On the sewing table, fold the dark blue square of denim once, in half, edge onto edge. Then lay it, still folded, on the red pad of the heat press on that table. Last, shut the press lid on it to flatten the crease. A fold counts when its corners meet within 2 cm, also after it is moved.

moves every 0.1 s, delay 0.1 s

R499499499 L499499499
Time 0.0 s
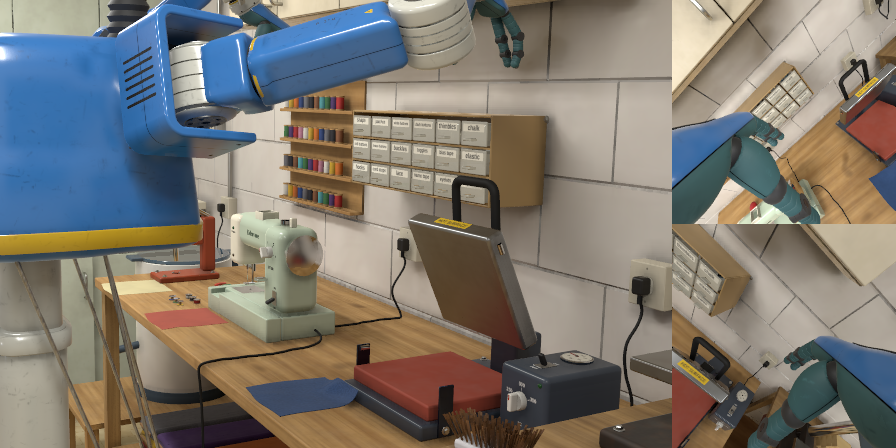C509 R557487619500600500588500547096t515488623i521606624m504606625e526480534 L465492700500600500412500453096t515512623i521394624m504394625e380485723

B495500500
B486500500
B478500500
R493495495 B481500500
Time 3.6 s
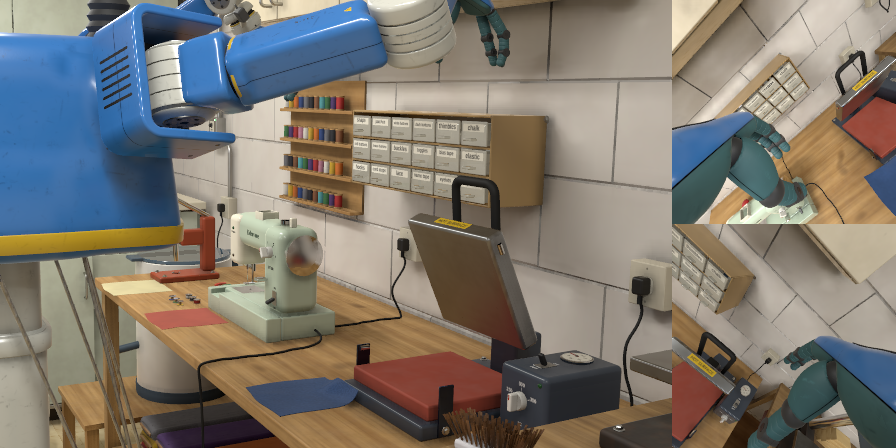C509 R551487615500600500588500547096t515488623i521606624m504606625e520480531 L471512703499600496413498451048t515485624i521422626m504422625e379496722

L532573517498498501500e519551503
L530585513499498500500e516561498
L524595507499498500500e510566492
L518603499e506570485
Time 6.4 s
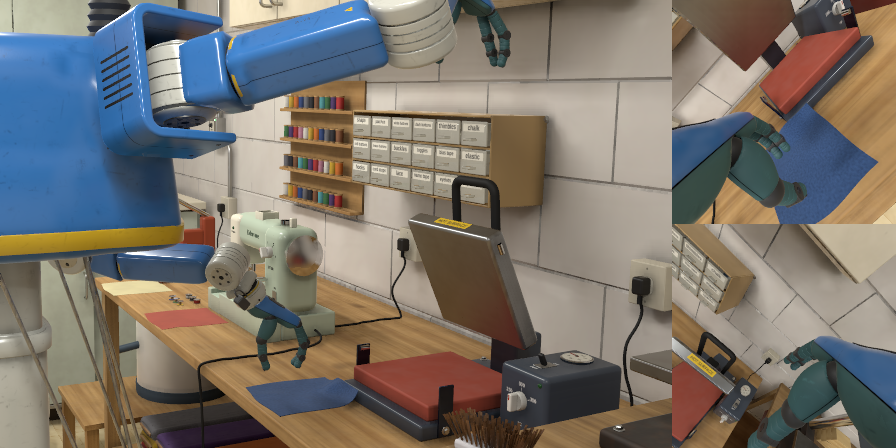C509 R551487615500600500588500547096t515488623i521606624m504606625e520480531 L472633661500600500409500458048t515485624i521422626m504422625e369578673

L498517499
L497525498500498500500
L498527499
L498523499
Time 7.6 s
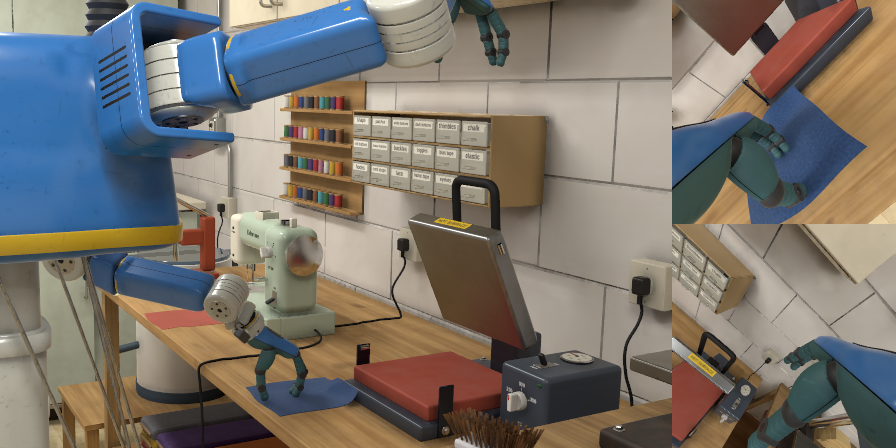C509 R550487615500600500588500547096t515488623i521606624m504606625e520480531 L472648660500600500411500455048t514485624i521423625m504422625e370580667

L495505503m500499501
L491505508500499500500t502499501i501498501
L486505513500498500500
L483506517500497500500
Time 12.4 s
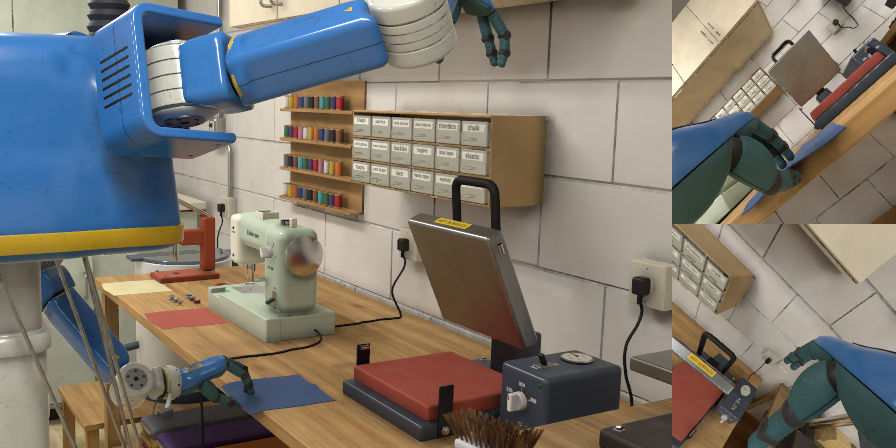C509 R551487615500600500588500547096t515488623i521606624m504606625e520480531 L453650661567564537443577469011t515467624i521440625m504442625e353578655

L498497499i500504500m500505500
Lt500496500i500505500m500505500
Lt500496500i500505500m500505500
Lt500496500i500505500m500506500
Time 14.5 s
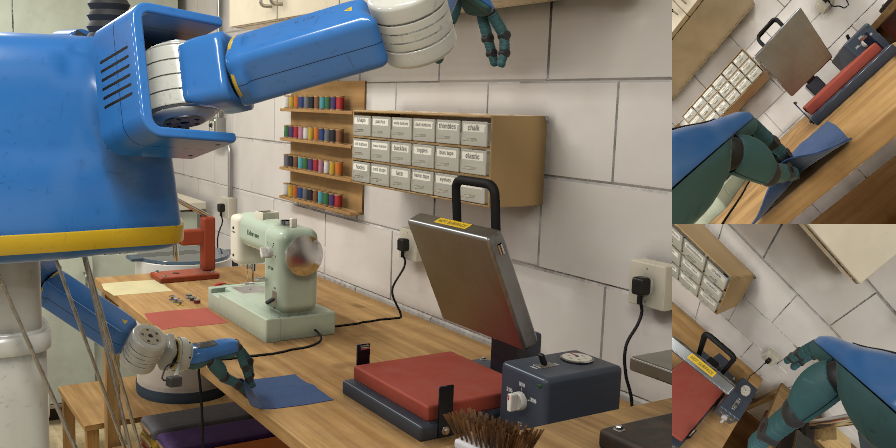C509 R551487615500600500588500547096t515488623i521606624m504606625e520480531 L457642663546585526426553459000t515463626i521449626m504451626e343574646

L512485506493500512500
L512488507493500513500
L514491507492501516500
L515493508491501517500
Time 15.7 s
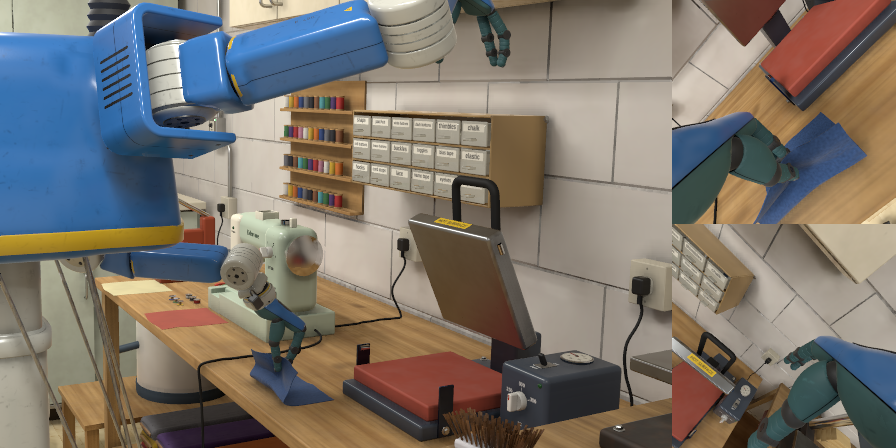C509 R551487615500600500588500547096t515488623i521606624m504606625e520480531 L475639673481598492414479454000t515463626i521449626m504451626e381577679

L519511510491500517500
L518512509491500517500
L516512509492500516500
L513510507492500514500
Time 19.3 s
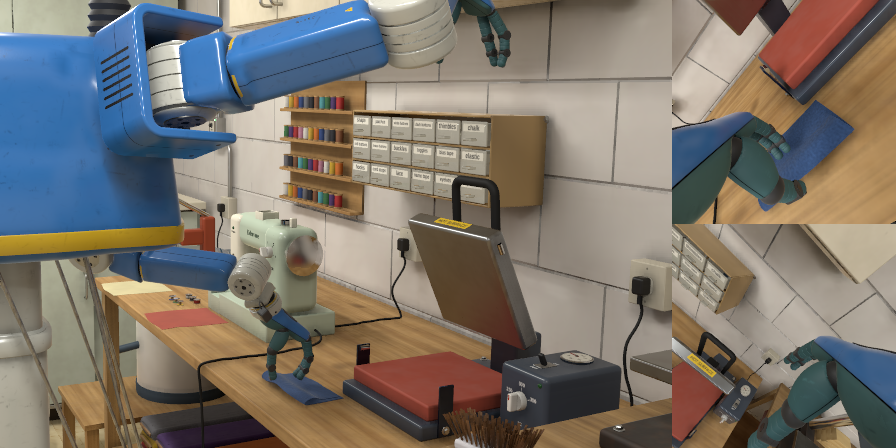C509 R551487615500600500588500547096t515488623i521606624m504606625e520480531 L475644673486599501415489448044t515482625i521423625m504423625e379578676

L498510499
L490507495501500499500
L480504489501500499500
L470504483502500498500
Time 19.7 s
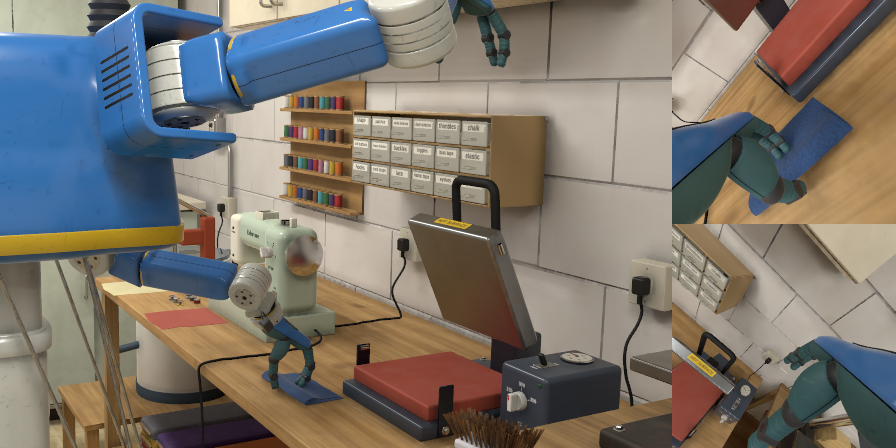C509 R551487615500600500588500547096t515488623i521606624m504606625e520480531 L472647671489599502415492447045t515482625i521422625m504423625e376579674

L465504481502501498500i501503500e468497490
L465505481503501496500e466496489
L469506484504501493500e467496485
L475507487506501490500i500504500e468496480
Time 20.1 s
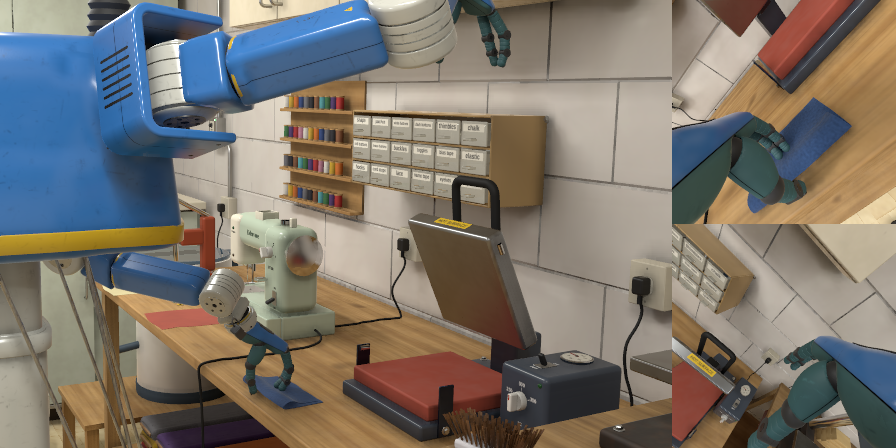C509 R551487615500600500588500547096t515488623i521606624m504606625e520480531 L462647665496600506415500448045t515482625i521422625m504423625e362578668

L481508490508501487500i500505500e472496477
L485508492510501485500e475497474
L486508494510501484500i500506500e478498472
L488508494510501485500e483499473
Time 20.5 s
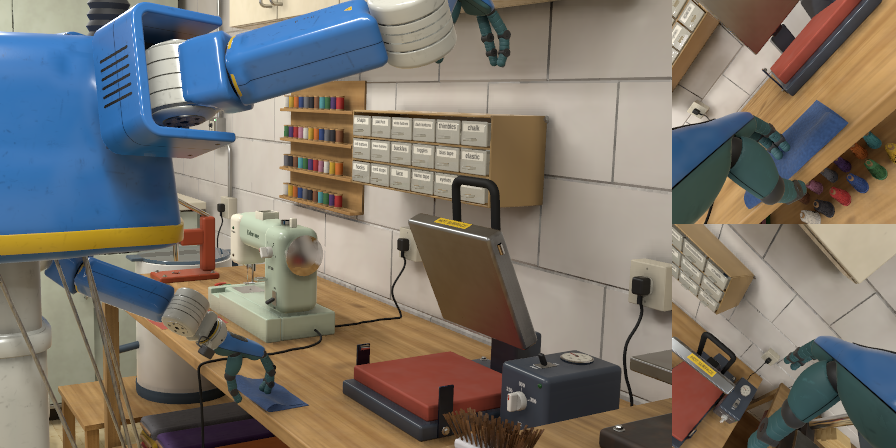C509 R551487615500600500588500547096t515488623i521606624m504606625e520480531 L456649662516597518416523451045t515482625i521422625m504423625e351576658

L488508495510502484500i500506500
L489508495510502484500i499507500
L489509495510502484500
L490508495509501485500
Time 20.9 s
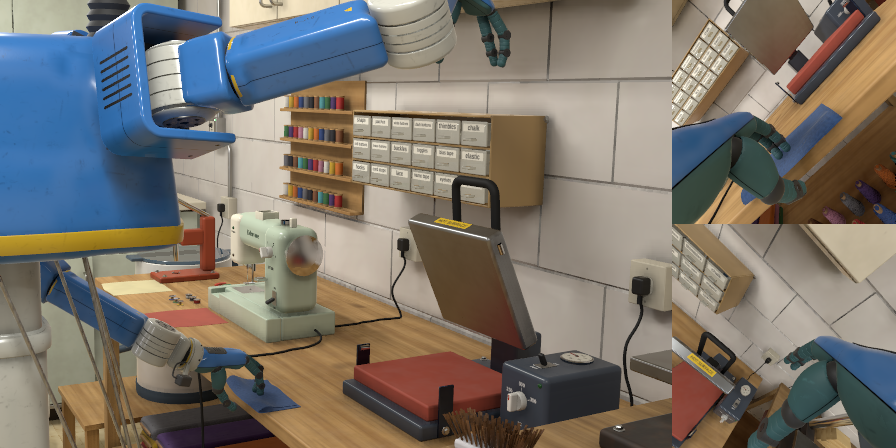C509 R551487615500600500588500547096t515488623i521606624m504606625e520480531 L453652661540585533425551459045t515482625i521422626m504423625e348576652

L491507496509502485500i500508499
L493506497507502488500m500501500
L495505498505501491500i500509498
L496501498505501491500
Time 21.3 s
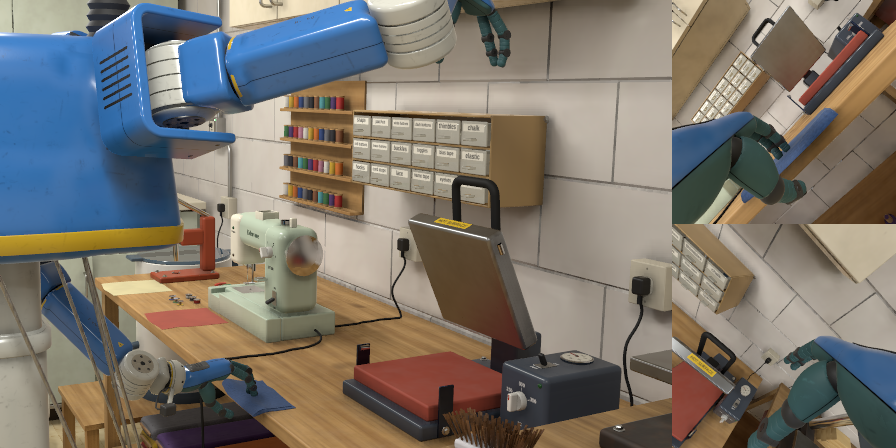C509 R551487615500600500588500547096t515488623i521606624m504606625e520480531 L451653660554574540434567466045t515482625i521422626m504424625e352578654

L497498499506501490500t500498500i500506499m500503500
L499496500504501492500t500496500i500503500m500501500
L501496500501500495500t500498500i500501500m500502500
L502496499499500498500t500497499i500501500
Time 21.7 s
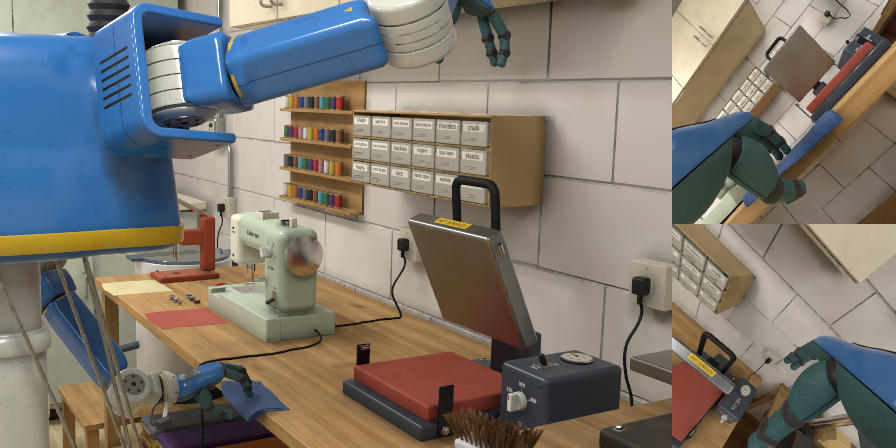C509 R551487615500600500588500547096t515488623i521606624m504606625e520480531 L451652660563564543442576471039t515480625i521428625m504425625e356579654

L502496499498500499500t500498500i500501500m500502500
L502496499498500499500t500496500i500503500m500505500
L501497500498500498500t500496500i500504500
L502497499498500498500t500496500m500505500
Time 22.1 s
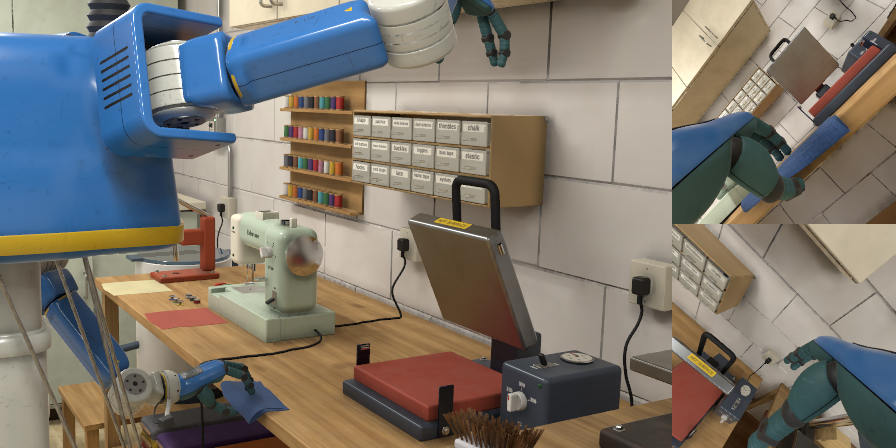C509 R551487615500600500588500547096t515488623i521606624m504606625e520480531 L453651659564564542444577469032t515477624i521430625m504430625e356579655

L502497500498500499500t500496500i500504500m500505500
L502496500498500499500t500496500i500503500m500505500
L501497500t500496500i500503500m500505500
L500497500t499496500i500504500m500504500
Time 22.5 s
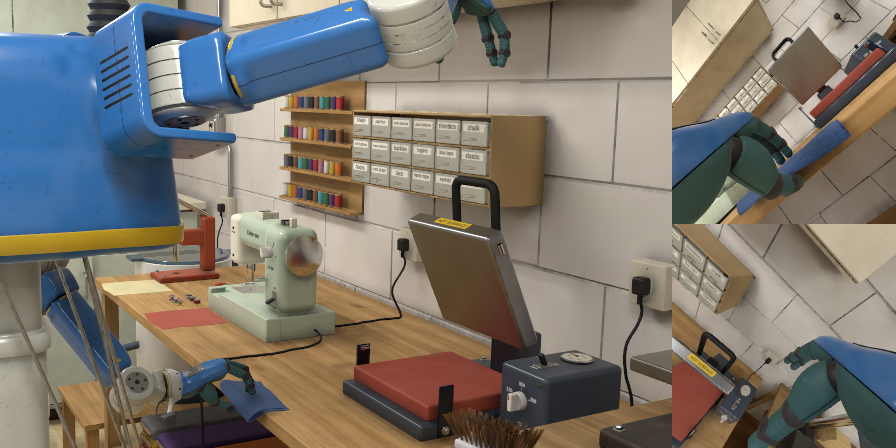C509 R551487615500600500588500547096t515488623i521606624m504606625e520480531 L454650659565564540445577467023t516473624i521434625m504435625e356579655

L501497501t499496500m500505500
L501496501t500496500i500504500m500504500
L501496501t500496500i500504500m500505500
Lt500496500m500504500
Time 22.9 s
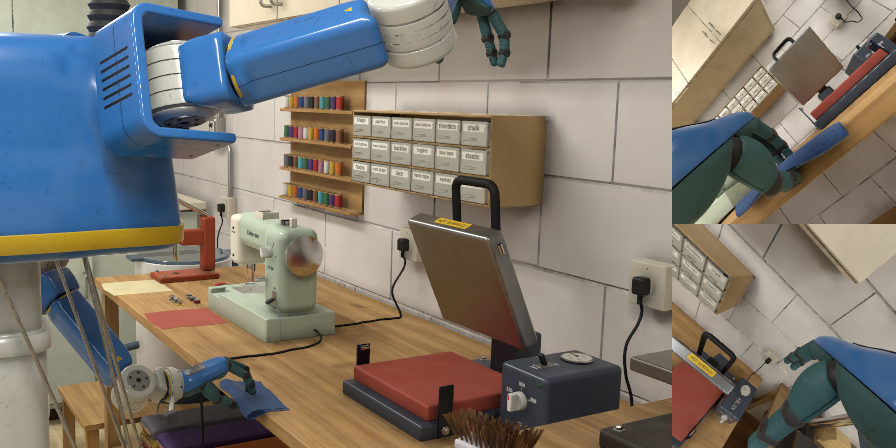C509 R551487615500600500588500547096t515488623i521606624m504606625e520480531 L454649659565564540445577467014t515468624i521438625m504440625e355579655

L499497500t500496500i500504500m500505500
L498496499t500495500i500504500m500505500
L497496499t500495500i500504500m500505500
Lt500495500i500504500m500505500
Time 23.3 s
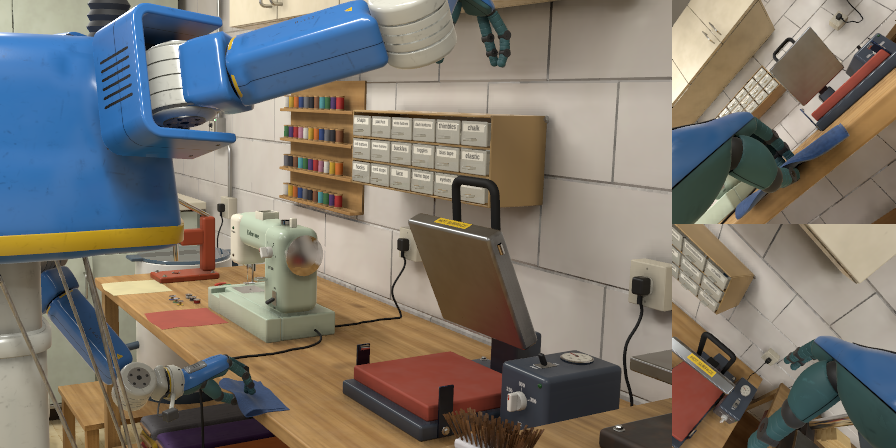C509 R551487615500600500588500547096t515488623i521606624m504606625e520480531 L454648659565564540445577467005t515464624i521443625m504445625e354578655

Lt500495500i500504500m500506500
Lt500494500i500505500m500506499
Lt500493500i500506500m500507499
Lt500496499i500507499m500503498
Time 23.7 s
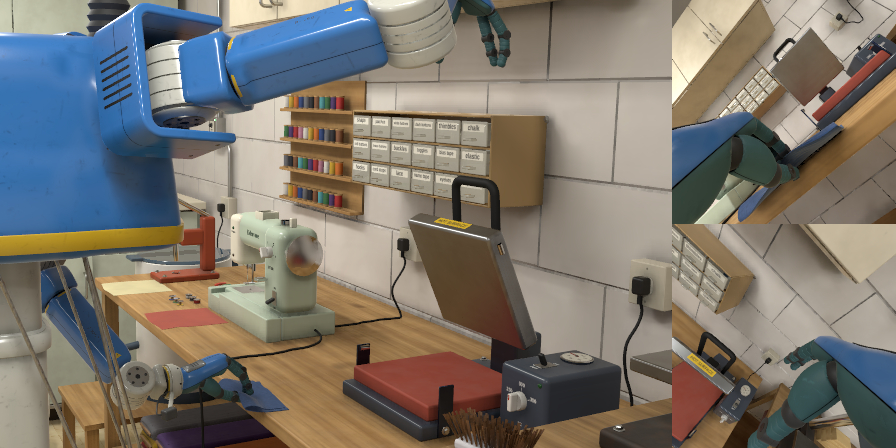C509 R551487615500600500588500547096t515488623i521606624m504606625e520480531 L454648659565564540445577467002t515463626i521445626m504447627e354578656

Li500508498
Lt500487496m500507496
Lt501481494i499510496m501509496
Lt502475492i498513495m501510496
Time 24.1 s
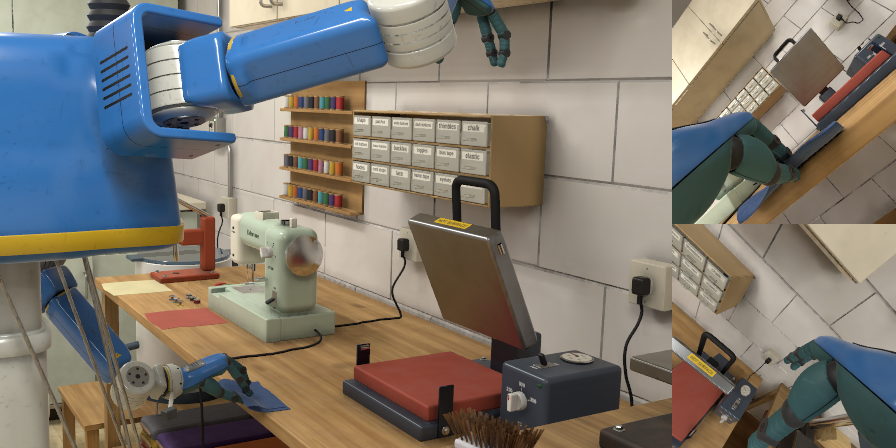C509 R551487615500600500588500547096t515488623i521606624m504606625e520480531 L454648659565564540445577467001t515463626i522447626m503448627e354578656

hold
hold
hold
hold
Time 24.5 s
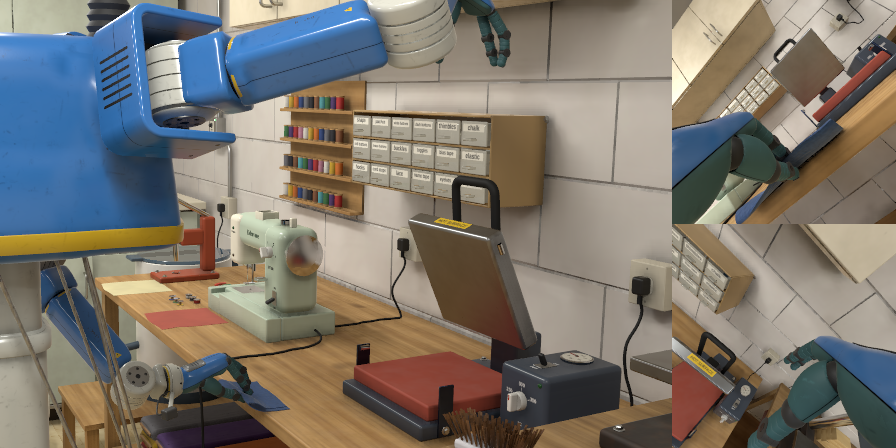C509 R551487615500600500588500547096t515488623i521606624m504606625e520480531 L454648659566564540445577467000t515462626i520447626m504447627e354578656

hold
L503494501497500504500
L507487503495501508500
L512478505493501512500
L515472506491502515500
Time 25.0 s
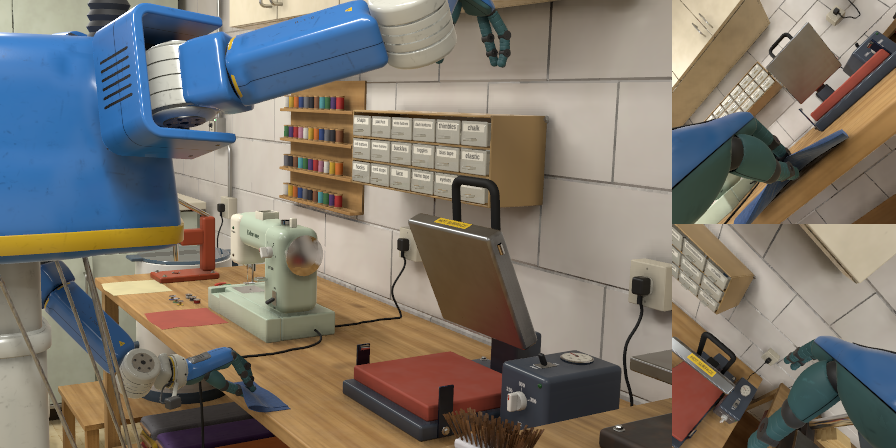C509 R551487615500600500588500547096t515488623i521606624m504606625e520480531 L457644660559573536437569463000t515462626i520447626m504448627e350576656

L518469504490502516500
L520469502491502515500
L525470497492502514500
L531472492491502515500
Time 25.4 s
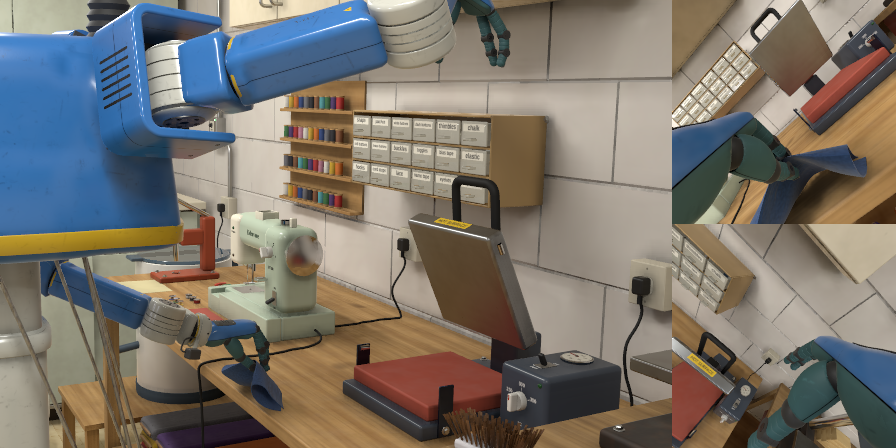C509 R550487615500600500588500547096t515488623i521606624m504606625e520480531 L466631660540589522423546456000t515462626i520447626m504448627e347575653

L538477484492502515500e543515520
L542481477492501514500e554518513
L542485474494501512500
L543488472495501510500
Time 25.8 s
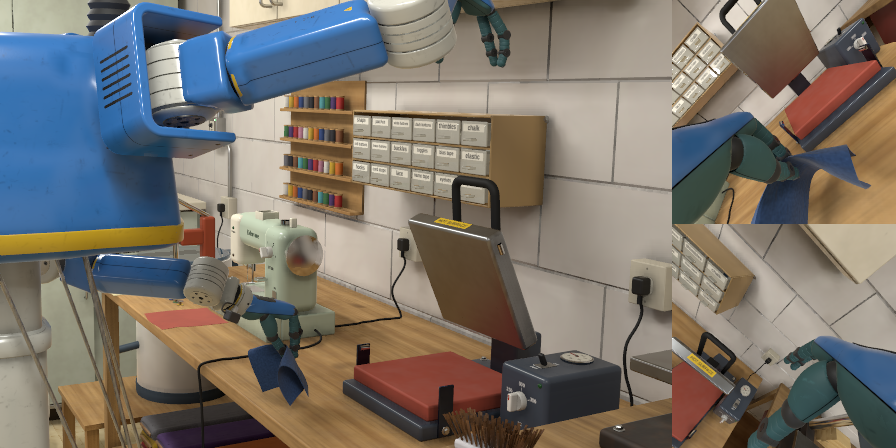C509 R551487615500600500588500547096t515488623i521606624m504606625e520480531 L481625652525596513416528454000t515462626i520447626m504448627e367582657

L541492473496500508500
L541495473497500506500e558506497
L540497474498500504500e560499513
L539499476498500502500e561493520
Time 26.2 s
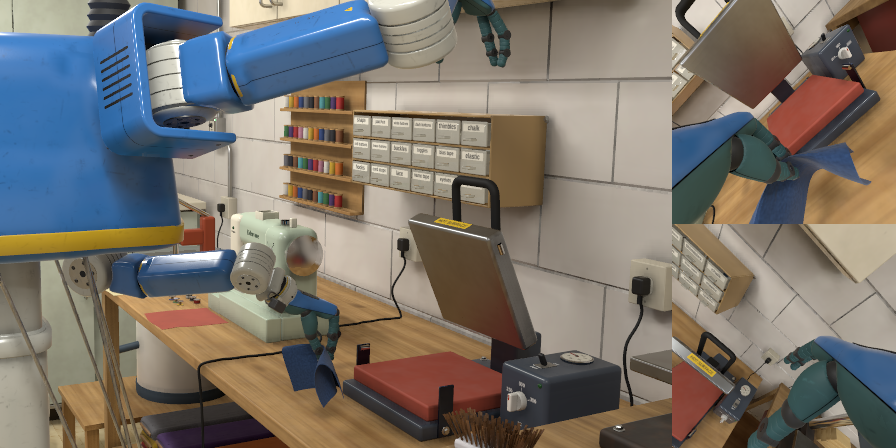C509 R551487614500600500588500547096t515488623i521606624m504606625e520480531 L498623641516598509413518453000t515462626i520447626m504448627e390585656

L534500480498500501500e550492511
L526500485499500501500e536494499
L514499490
hold
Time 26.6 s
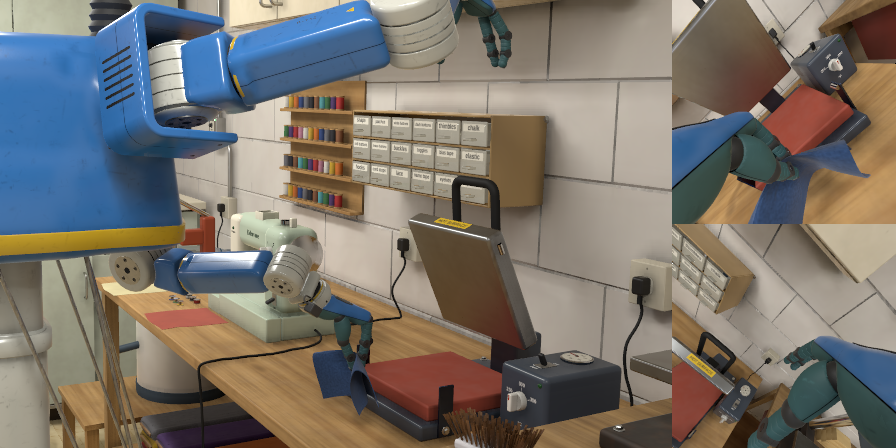C509 R551488615500600500588500547096t515488623i521606624m504606625e520480531 L510624634514599508413516453000t515462626i520447626m504448627e406582658

hold
hold
hold
hold
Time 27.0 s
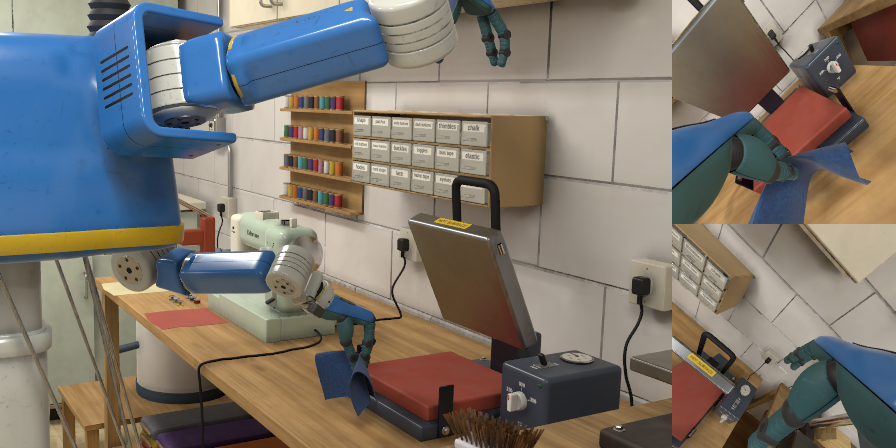C509 R551487615500600500588500547096t515488623i521606624m504606625e520480531 L509623634514599508413516453000t515462626i520447626m504448627e406582658

hold
L499499501
hold
hold
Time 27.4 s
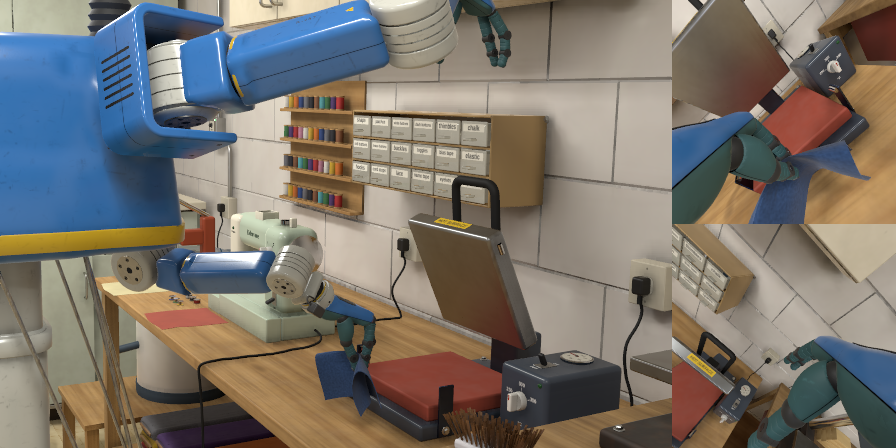C509 R551487615500600500588500547096t515488623i521606624m504606625e520480531 L510624634514599508413516453000t515462626i520447626m504448627e406582658

hold
hold
hold
L508500505500500501500
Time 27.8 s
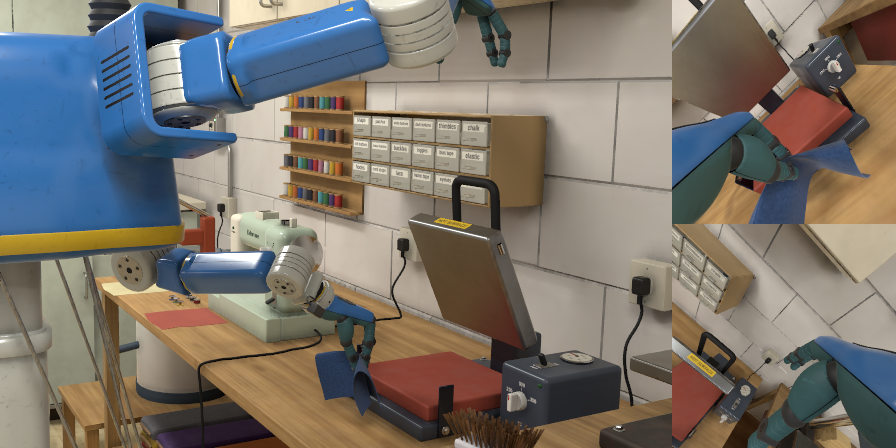C509 R551487615500600500588500547096t515488623i521606624m504606625e520480531 L510624634514599508413516453000t515462626i520447626m504448627e406582658

L517502510499500501500
L524503514499500501500
L526504515499500502500
L528503516
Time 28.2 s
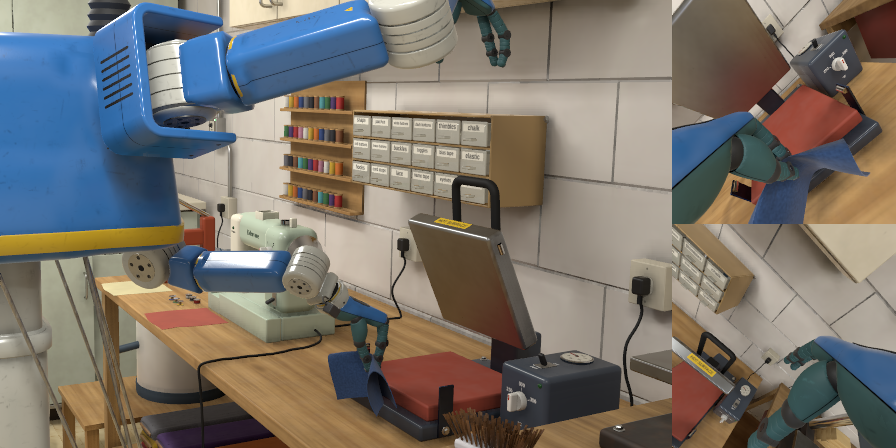C509 R551487615500600500588500547096t515488623i521606624m504606625e520480531 L520626640511599506413513453000t515462626i520447626m504448627e414580658

L527503516499500501500
L525502515499500501500
L524501514
L523502513499500501500e525487503
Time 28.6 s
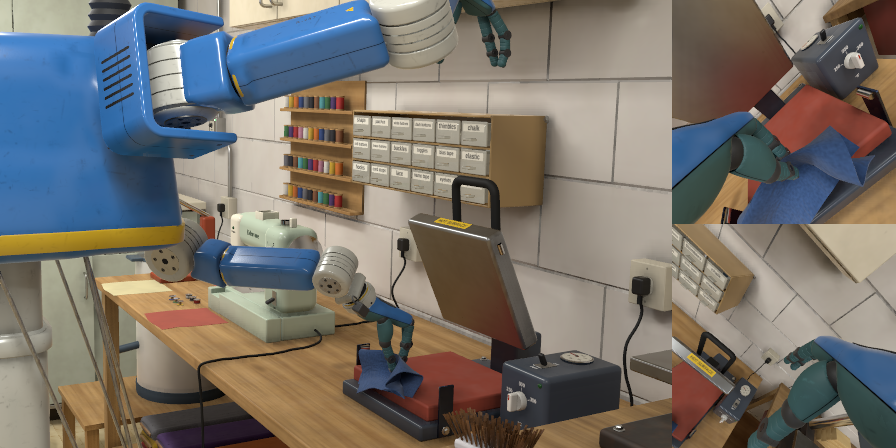C509 R551487615500600500588500547096t515488623i521606624m504606625e520480531 L531627646510599505413511453000t515462626i520447626m504447628e424576659

L524503514e525486503
L524502514e525485501
L523502513500500501500
L520502512m501511494
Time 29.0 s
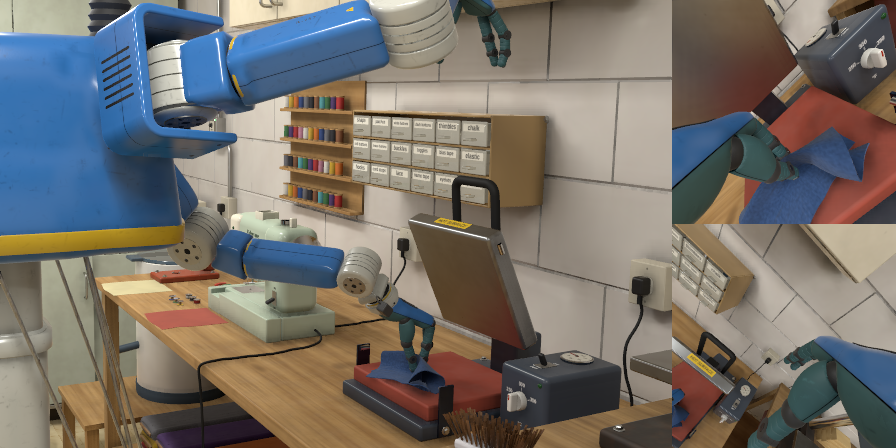C509 R551487615500600500588500547096t515488623i521606624m504606625e520480531 L541629651508600505412509453000t515461626i520447626m504447628e434570659

L516501510499500500500t502478492
L509500506t501488496i501505498m500502497
L503498503t501508499i502488500m500485499
L499497501t500522499i501479500m500479498
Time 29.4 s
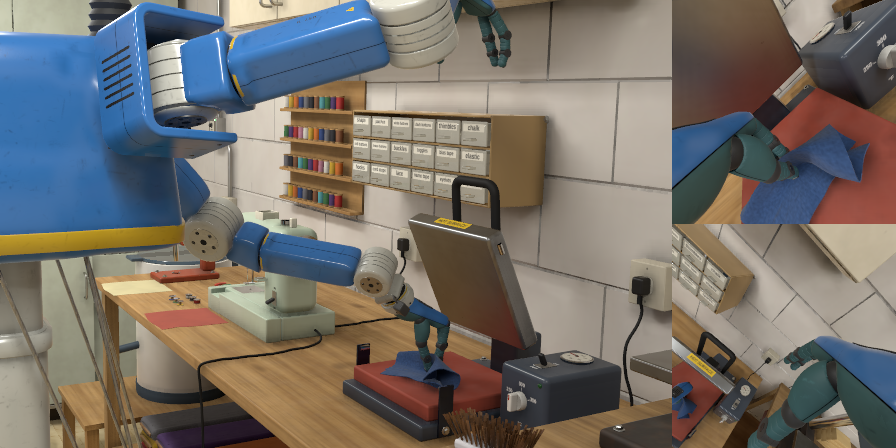C509 R551487615500600500588500547096t515488623i521606624m504606625e520480531 L545629653508600504412509453005t515462625i521443626m504441627e439567659

L498495500t500526498i500476498
L497491500501500499500t500519499i500483499m500485499
L497486500502500498500t500508499i500493499m500493499
L495481499502500497500
